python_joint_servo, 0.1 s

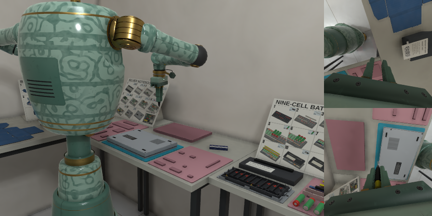R joints 73 39 -85 103 106 -104 7, 433 -168 228, 0 0 -100, -100 1 0, 14. L joints 42 90 -71 131 90 -79 18, 265 387 199, 1 0 -100, 76 64 1, 22. Torso joints 467. Base. Camera -842 -786 506, 88 42 -22, 43 -90 1
right.servo_j([1.270, 0.680, -1.480, 1.805, 1.851, -1.820, 0.128])
right.gripper.move(0.014)
left.servo_j([0.732, 1.564, -1.241, 2.282, 1.568, -1.374, 0.319])
left.gripper.move(0.022)
torso.move(0.467)
base.move(0.000, 0.000, 0.000)

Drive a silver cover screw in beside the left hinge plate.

right.servo_j([1.251, 0.731, -1.473, 1.806, 1.834, -1.797, 0.122])
right.gripper.move(0.000)
left.servo_j([0.732, 1.564, -1.241, 2.283, 1.568, -1.375, 0.320])
